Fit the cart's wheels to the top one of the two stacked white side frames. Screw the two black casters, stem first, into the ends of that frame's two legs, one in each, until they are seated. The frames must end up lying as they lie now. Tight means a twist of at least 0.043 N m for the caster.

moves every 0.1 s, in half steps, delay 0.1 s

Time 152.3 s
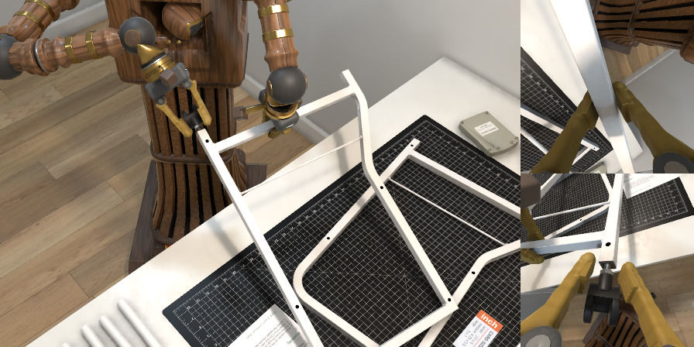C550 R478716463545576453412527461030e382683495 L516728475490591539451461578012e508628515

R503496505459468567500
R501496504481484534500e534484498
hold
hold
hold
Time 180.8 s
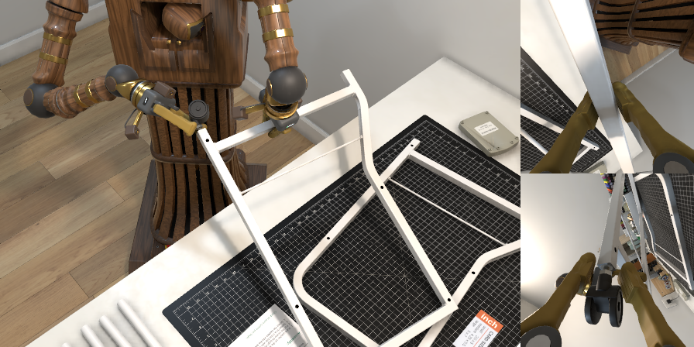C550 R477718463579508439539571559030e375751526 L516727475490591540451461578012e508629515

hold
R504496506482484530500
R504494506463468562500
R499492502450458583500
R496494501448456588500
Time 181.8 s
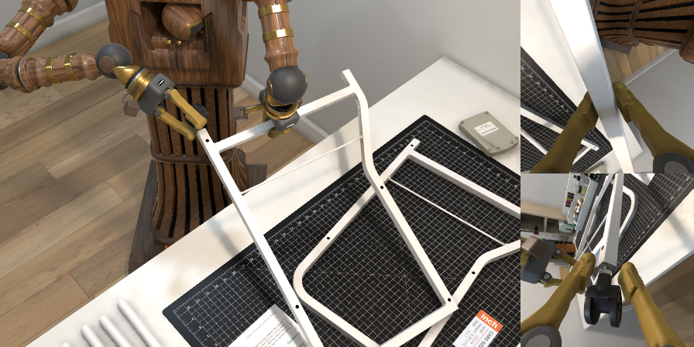C550 R478717462575551458450585514030e364703502 L516727475490591540451461578012e508629515

R504494506448454588500
R504496508448454590500
R504496508448454588500
R504496508446456590500e591422492
R504496506450458585500
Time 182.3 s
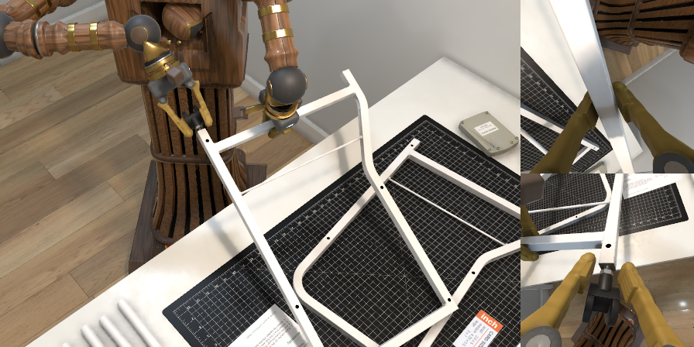C550 R478716463546576454412529462030e379676497 L516728475490591539451461578012e508629515

R503498505464472558500
R501498504484486529500
hold
hold
hold
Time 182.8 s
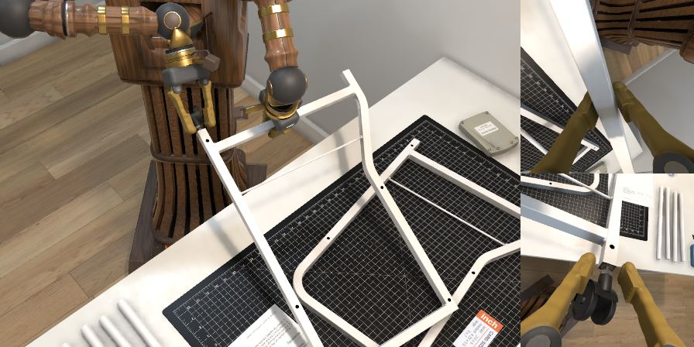C550 R479716463525578442419484443030e391665497 L516728475490591539451461578012e508629515

R503498505498500499492
R501498504498500499479
hold
hold
hold
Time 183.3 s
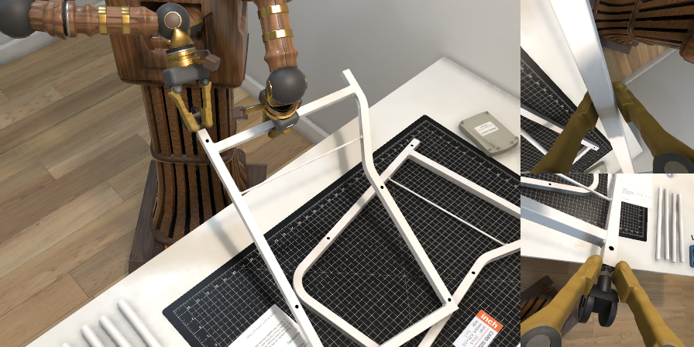C550 R479716463525577442419484444014e391665497 L516728475490591540451461578012e508629515

R498498506504502495500
R499500504517514474495
R497500503532526447500
R495500503542536429500
R495500503546538422500
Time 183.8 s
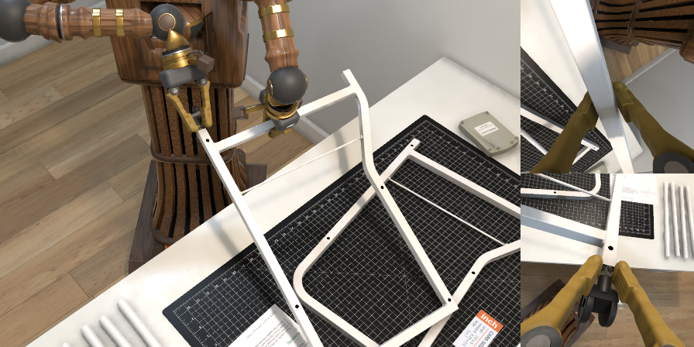C550 R479716462532578446414500449014e387669496 L516728475490591540451461578012e508629515

R497500503546540422500
R499500504546540422500
R498502506546540424500
R498504506546538424500e446612523
R498504506546538422500
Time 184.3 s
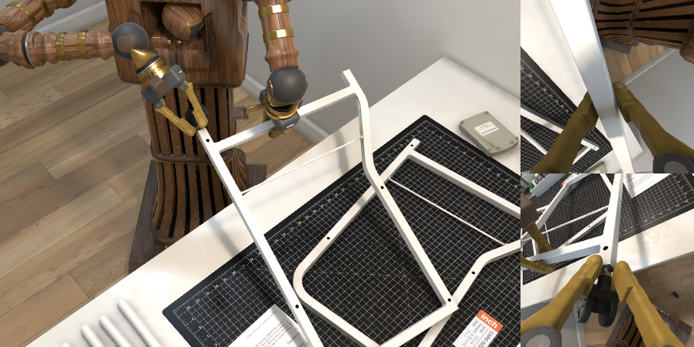C550 R478716462562566458424563487014e370687498 L516728475490591540451461578012e508629515

R500504506546538422500
R500502506548538423500
R501502509547538425500e495638547
R503502509546538422500
R503502509546540422500
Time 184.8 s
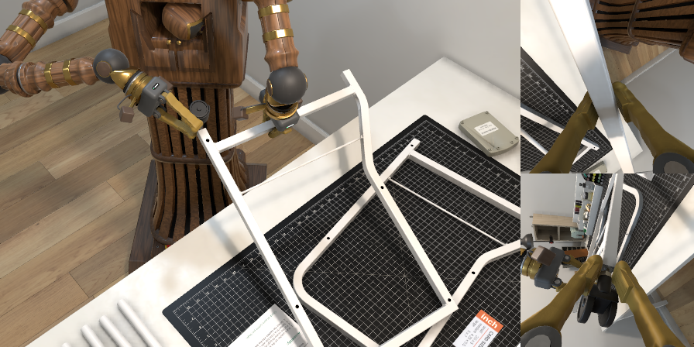C550 R477717462581538455475591532014e362715507 L516727475490591540451461578012e508629515

R505502510546538422500
R505502510542536428516
R506500508529526449500
hold
R501498503504504493500
